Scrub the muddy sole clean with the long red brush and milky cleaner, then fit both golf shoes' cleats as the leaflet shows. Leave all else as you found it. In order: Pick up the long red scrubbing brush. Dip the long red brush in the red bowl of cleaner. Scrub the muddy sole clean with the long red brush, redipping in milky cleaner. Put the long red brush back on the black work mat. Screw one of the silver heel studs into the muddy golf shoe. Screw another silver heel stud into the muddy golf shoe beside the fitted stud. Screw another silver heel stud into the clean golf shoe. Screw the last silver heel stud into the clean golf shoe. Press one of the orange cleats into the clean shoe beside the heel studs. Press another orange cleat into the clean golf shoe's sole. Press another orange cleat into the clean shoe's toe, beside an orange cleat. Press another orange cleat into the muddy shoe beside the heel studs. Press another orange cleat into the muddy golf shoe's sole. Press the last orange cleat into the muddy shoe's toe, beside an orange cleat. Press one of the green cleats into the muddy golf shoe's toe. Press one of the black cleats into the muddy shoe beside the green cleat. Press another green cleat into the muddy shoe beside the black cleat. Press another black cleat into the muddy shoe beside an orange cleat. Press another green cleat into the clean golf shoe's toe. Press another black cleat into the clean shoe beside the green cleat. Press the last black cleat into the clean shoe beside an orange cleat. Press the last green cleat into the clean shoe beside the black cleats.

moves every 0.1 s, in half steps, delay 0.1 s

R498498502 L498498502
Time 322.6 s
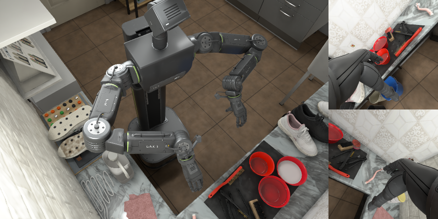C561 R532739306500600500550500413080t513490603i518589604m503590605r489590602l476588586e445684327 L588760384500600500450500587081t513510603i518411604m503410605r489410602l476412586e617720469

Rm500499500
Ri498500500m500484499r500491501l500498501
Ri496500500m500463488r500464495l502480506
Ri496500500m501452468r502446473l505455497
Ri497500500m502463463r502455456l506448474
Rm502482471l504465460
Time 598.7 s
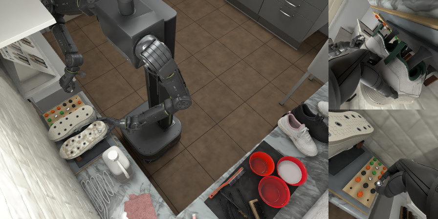C561 R369772432501600501429501430007t512525604i514551606m505538553r492535548l482535543e355697511 L415787378425493434566500425066t513507604i518431606m503427606r490425602l477428592e523746404

R534436451500454496500e483464477
R538452445500454498500t503513496r499501499
R540466440500454498500
R544480436500456498500
R545490432500456496500
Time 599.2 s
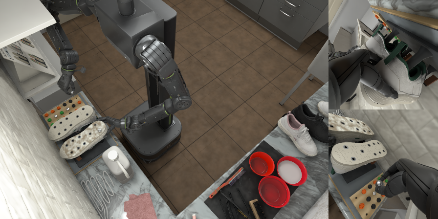C561 R377762420502600502456503410007t514525604i514551606m505538553r491536547l482535543e352692503 L415787378425493434566500425066t513507604i518431606m503427606r490425602l477428593e523746404

R547498430500454496500
R547500428500454496500 Ll500502500
R547502428500454498500e493490416
R549502428498456498500e497486410
R549502428498456498500e501486410
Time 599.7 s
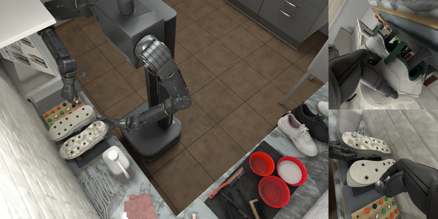C561 R386762405504600503488504401007t514525604i514551606m505538553r491536547l481535543e350691487 L415787378425493434566500425066t513507604i518431606m503427606r490425602l477428592e523746404

R549500428500454496500
R547500428500454496500
R547500426500454496500
R547502426498456498500
R549502428498456498500
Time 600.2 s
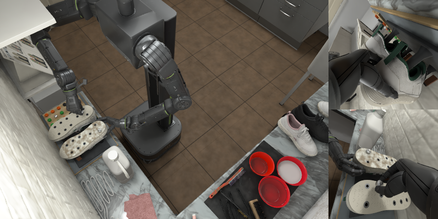C561 R396763389505600505521504402007t514525604i514551606m505538553r491536547l481535543e352687467 L415787378425493434566500425066t513507604i518431606m503427606r490425602l477428592e523746404

R544500434498458498500e532458401
R536500445500464498500e533464415
R525498461500476498500e528472437
R515498479
hold
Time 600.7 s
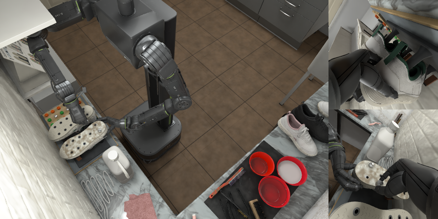C561 R403764378505600506543504410007t514525604i514551606m505538553r491536547l481535543e358680451 L415787378425493434566500425066t513507604i518431606m503427606r490425602l477428592e523746404

R502500500498498500500
hold
hold
hold
hold
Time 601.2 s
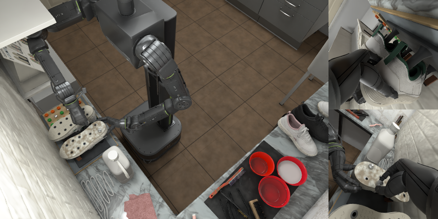C561 R404764378505600506544503410007t514525604i514551606m505538553r491536547l481535543e358681450 L415787378425493434566500425066t513507604i518431606m503427606r490425602l477428592e523746404

hold
R500498504
R500498506
hold
hold
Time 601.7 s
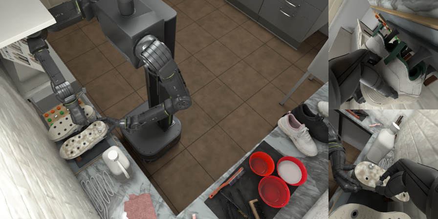C561 R404764378505600506544503410007t514525604i514551606m505538553r491536547l481535543e358680451 L415787378425493434566500425066t513507604i518431606m503427606r490425602l477428592e523746404

hold
R524510501
R544520500
R550534502t500512497i501487496r500501500
R538538503500500502500
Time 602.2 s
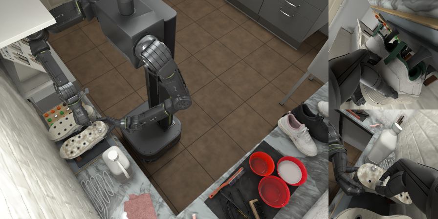C561 R409766378505600506544503410007t514525604i513551606m505538553r491536547l481535543e359684449 L415787378425493434566500425066t513507604i518431606m503427606r490425602l477428592e523746404

R522532503
R510520504
R504510504
hold
hold
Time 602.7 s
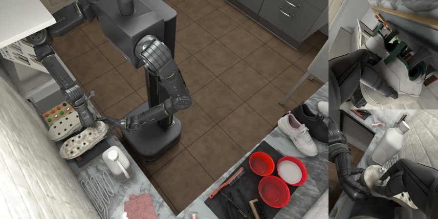C561 R411771379504600506544503410007t513524605i513551606m505538552r491536547l481535543e360689448 L415787378425493434566500425066t513507604i518431606m503427606r490425602l477428592e523746404

hold
Rt500506498i501494498m500500501r500500501l500500501
Rt500496500i500504500m500500502
Rt499495500i501505500r500499502l500499502
Rt494497500i505503500m500500502r500499502
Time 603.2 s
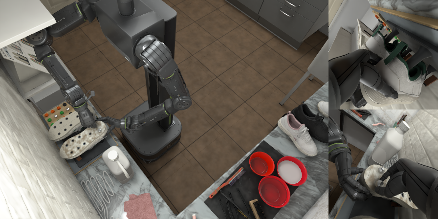C561 R411771379504600506544503410011t513522605i513553606m505538554r491536548l481535544e360689448 L415787378425493434566500425066t513507604i518431606m503427606r490425602l477428592e523746404

Rt490501500i510499500m500500502
Rt488505500i512495500r500500502l501500501
Rt492507500i508494500m500500502
Rt499509500i501492499l501500501
Rt507512499i495488497l500500501
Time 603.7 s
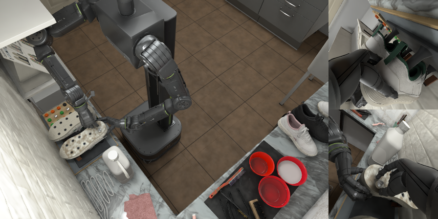C561 R411771379504600506544503410004t501527605i525549606m505538557r491535551l482535545e360689448 L415787378425493434566500425066t513507604i518431606m503427606r490425602l477428592e523746404

Rt510513498i493486496
Rt511508499i494490497m500500501r500500501
hold
Rt511507498
Rt511509497i496490495
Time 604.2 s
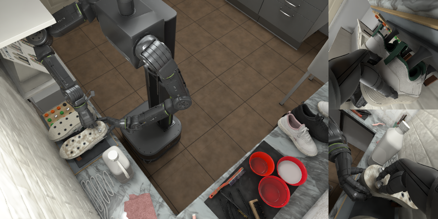C561 R411771379504600506544503410002t505528605i521547606m505538558r491535551l482535546e360689448 L415787378425493434566500425066t513507604i518431606m503427606r490425602l477428592e523746404

Ri495490495
Rt511512496
Ri495488495
Rt509514496l500500501
hold
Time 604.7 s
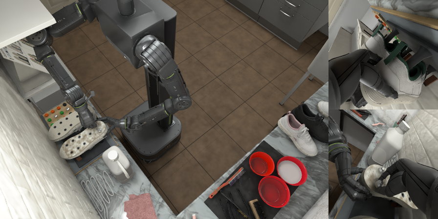C561 R411771379504600506544503410007t511525605i514550606m505538558r491535552l482535546e360689448 L415787378425493434566500425066t513507604i518431606m503427606r490425602l477428592e523746404

Rt504499500i499501500
Rt502496500i499504500
Ri500505500
Rt497497500i502503500
Rt491500500i508501500
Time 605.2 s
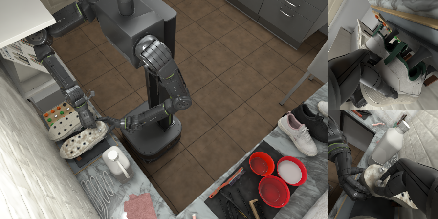C561 R411771379504600506544503410013t514521605i513555606m505538558r491535552l481535547e360689448 L415787378425493434566500425066t513507604i518431606m503427606r490425602l477428592e523746404

Rt487504500i511497500
Rt488506499i511495499
Rt495508499i505493499
Rt504511499i498489498
Rt510513499i494486497
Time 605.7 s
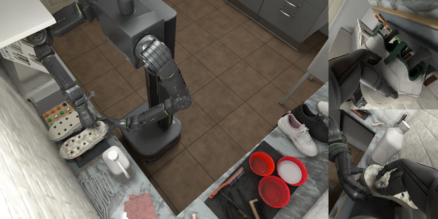C561 R411771379504600506544503410002t501528605i524548605m505538558r491535552l481535547e360689448 L415787378425493434566500425066t513507604i518431606m503427606r490425602l477428592e523746404

Rt512508499i494489497
hold
Rt511508498i494491496
Rt511509498
Rt511510497i495490495
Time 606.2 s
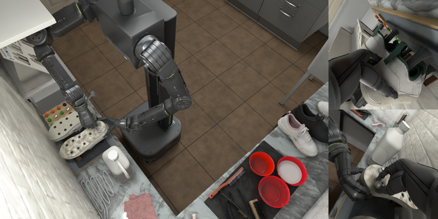C561 R411771379504600506544503410004t505527605i520548606m505538558r491535552l481535547e360689448 L415787378425493434566500425066t513507604i518431606m503427606r490425602l477428592e523746404

Rt511512496i496489495
Ri496488495 Lt499467502i499517497m501515497l499503501
Rt509514496
hold
Rt504500500i499501500
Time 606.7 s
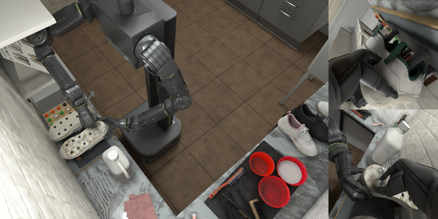C561 R411771379504600506544503410007t512524605i514550606m505538558r491535552l481535547e360689448 L415787378425493434566500425066t513507604i517431606m504427606r490425602l476428593e523746404

Rt503498500i499503500
Rt503496500i499505500 Ll501502500
Rt499497499i500503499
Rt493498499i505502499
Rt488502500i510498500
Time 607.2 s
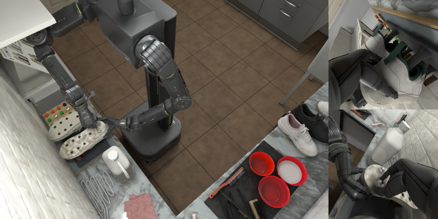C561 R411771379504600506544503410013t512521605i514555605m505538558r491535552l481535547e360689448 L415787378425493434566500425066t513507604i517431606m504427605r490425602l477428592e523746404

Rt487505500i512495500
Rt493507500i508493500
Rt501510500i501491499
Rt508513499i495488497
Rt510513498i493487496
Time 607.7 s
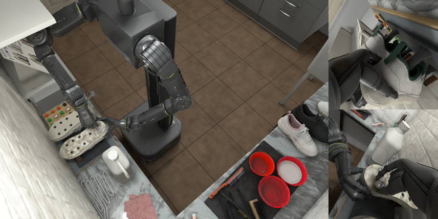C561 R411771379504600506544503410001t503529605i524546605m505538558r491535552l481535547e360689448 L415787378425493434566500425066t513507604i517431606m504427605r490425602l477428592e523746404

Rt511508499i494490497
Rt511507498
Rt511508498i495490496
Rt511510497i495490495
hold
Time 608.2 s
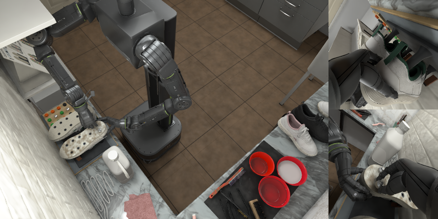C561 R411771379504600506544503410004t506526605i521548606m505538558r491535552l481535547e360689448 L415787378425493434566500425066t513507604i517431606m504427605r490425602l477428592e523746404

Rt510512496i495489495
Rt510513496
Rt509514495
hold
Rt503499500i498502500
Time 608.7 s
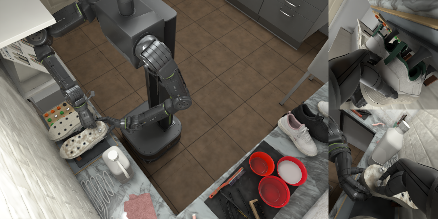C561 R411771379504600506544503410007t512524605i514550606m505538558r491535552l481535547e360689448 L415787378425493434566500425066t513507604i517431606m504427605r490425602l477428592e523746404

Rt502496500i498505500
Rt501496500
Rt496497500i503503500
Rt490500500i509500500
Rt487504500i512496500
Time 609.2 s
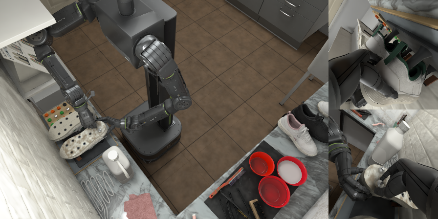C561 R411771379504600506544503410014t510520605i516555606m505538558r491535552l481535547e360689448 L415787378425493434566500425066t513507604i517431606m504427605r490425602l477428592e523746404

Rt490507499i510494499
Rt497509499i503492499
Rt505512499i496489498
Rt510513498i493486496
Rt511508500i494490497
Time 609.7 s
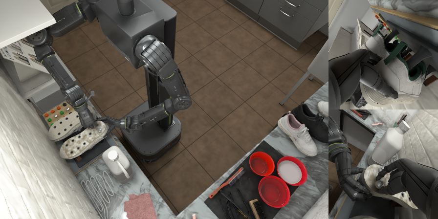C561 R411771379504600506544503410001t503529605i523547606m505538558r491535552l481535547e360689448 L415787378425493434566500425066t513507604i517431606m504427605r490425602l477428592e523746404

Rt511508499
hold
Rt511510497i496490495
Ri496489495
Rt511511496i496489495
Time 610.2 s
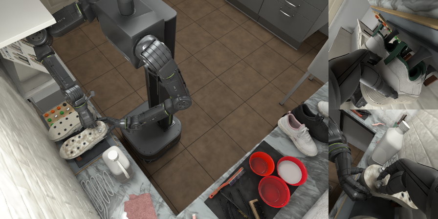C561 R411771379504600506544503410004t506526605i519549606m505538558r491535552l481535547e360689448 L415787378425493434566500425066t513507604i517431606m504427605r490425602l477428592e523746404

Rt510512496i496488495
Lm500514497l501503501
Rt508514495
Rt504500500i499501500
Rt503497500i500504500
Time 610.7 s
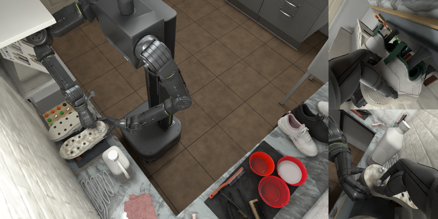C561 R411771379504600506544503410007t513524605i513551606m505538558r491535552l481535547e360689448 L415787378425493434566500425066t513507604i517431606m503427605r490425602l477428593e523746404

Rt502495500i499505500
Rt499497500i502503500
Rt492499500i507501500
Rt487503500i511497500
Rt487506500i511494500 Ll500502500
